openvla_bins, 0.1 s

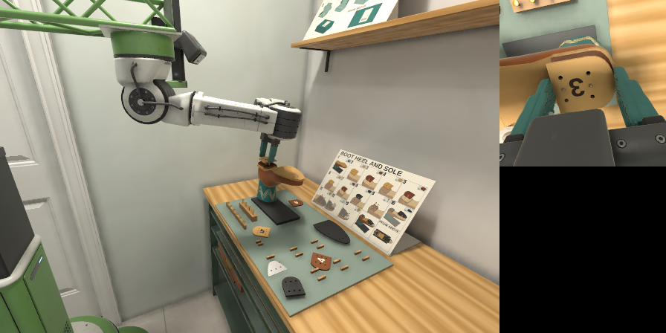R 79 -45 1061, -17 95 27, -44 -32 84, 71. Base. Camera 1365, 2 -94 -35

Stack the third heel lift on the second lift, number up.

128 129 128 128 128 128 165 128 128 128
